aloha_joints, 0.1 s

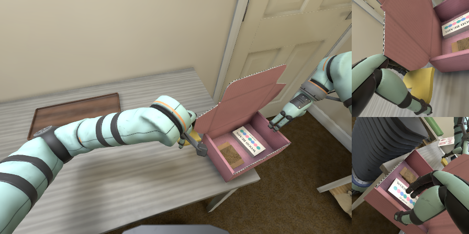R joints 42 60 -17 83 154 -136 -38, 457 -341 900, -1 1 -100, -43 90 1, 40, tips 13 13 105, 18 65 106, 4 66 105. L joints 64 24 -54 122 76 -125 106, 413 -34 921, 0 0 -100, -91 41 0, 69, tips 13 2 105, 17 -79 106, 3 -80 105. Torso joints 217. Base. Head 0 43. Camera 157 -2 1332, 61 0 -79, 0 -100 0
[1.124, 0.420, -0.941, 2.135, 1.328, -2.186, 1.853, 0.86, 0.013, 0.002, 0.105, 0.017, -0.079, 0.106, 0.003, -0.080, 0.105, 0.742, 1.045, -0.292, 1.456, 2.692, -2.377, -0.671, 0.49, 0.013, 0.013, 0.105, 0.018, 0.065, 0.106, 0.004, 0.066, 0.105, 0.217, 0.000, 0.000, 0.000, -0.002, 0.753]

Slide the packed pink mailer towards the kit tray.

[1.123, 0.421, -0.940, 2.134, 1.327, -2.184, 1.850, 0.67, 0.013, -0.009, 0.106, 0.016, -0.070, 0.106, 0.004, -0.077, 0.106, 0.715, 0.996, -0.283, 1.433, 2.608, -2.354, -0.723, 0.49, 0.013, 0.013, 0.105, 0.017, 0.065, 0.105, 0.004, 0.065, 0.105, 0.217, 0.000, 0.000, 0.000, -0.003, 0.753]
